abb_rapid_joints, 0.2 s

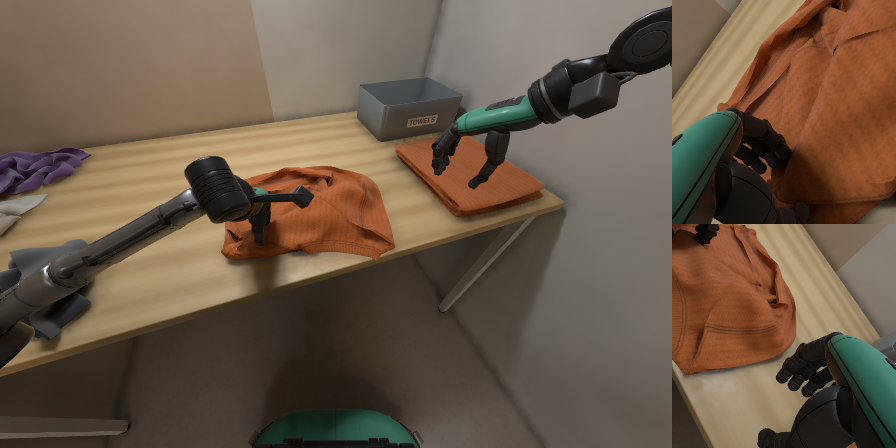R joints 110 71 -83 110 102 -64 -10, 523 -217 165, 1 0 -100, 66 75 1, 46, tips 15 16 124, 21 77 125, 4 78 125, -12 78 122, -28 80 109. L joints 60 47 -53 126 31 -98 61, 506 159 33, 0 10 -99, -99 -11 -1, 44, tips 15 -18 124, 21 -76 125, 4 -76 125, -12 -77 122, -27 -79 109. Torso joints 163. Base. Head 0 34. Camera 187 0 402, 67 0 -74, 0 -100 0
T_ROB_R: MoveAbsJ [110.3,71.1,-83.5,109.9,102.3,-64.4,-9.7], vmax, fine, tool0;
T_ROB_R: g_MoveTo 46.2;
T_ROB_R: Set_thumb [15.3,16.2,124.5];
T_ROB_R: Set_index [21.0,77.1,125.1];
T_ROB_R: Set_middle [4.3,77.7,125.4];
T_ROB_R: Set_ring [-12.3,78.2,121.9];
T_ROB_R: Set_little [-27.8,79.6,109.2];
T_ROB_L: MoveAbsJ [60.3,47.1,-52.9,125.6,30.8,-97.9,61.3], vmax, fine, tool0;
T_ROB_L: g_MoveTo 43.6;
T_ROB_L: Set_thumb [15.0,-17.6,124.3];
T_ROB_L: Set_index [21.1,-76.4,125.0];
T_ROB_L: Set_middle [4.1,-75.9,125.2];
T_ROB_L: Set_ring [-12.4,-76.9,121.8];
T_ROB_L: Set_little [-27.2,-79.1,108.9];
Set_torso [163.3];
Set_base [0.0,0.0,0.0];
Set_head [0.0,34.5];

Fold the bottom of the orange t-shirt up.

T_ROB_R: g_MoveTo 46.0;
T_ROB_R: Set_thumb [15.0,15.6,124.5];
T_ROB_R: Set_index [21.0,77.0,125.1];
T_ROB_R: Set_ring [-12.3,78.3,121.9];
T_ROB_R: Set_little [-27.6,79.4,109.0];
T_ROB_L: MoveAbsJ [59.8,47.1,-53.2,125.4,30.1,-97.2,61.5], vmax, fine, tool0;
T_ROB_L: g_MoveTo 43.7;
T_ROB_L: Set_thumb [15.1,-17.4,124.3];
T_ROB_L: Set_index [21.1,-76.5,124.9];
T_ROB_L: Set_middle [4.1,-75.4,125.2];
T_ROB_L: Set_ring [-12.4,-76.7,121.8];
T_ROB_L: Set_little [-27.3,-79.3,108.8];
Set_base [-0.1,0.0,0.0];
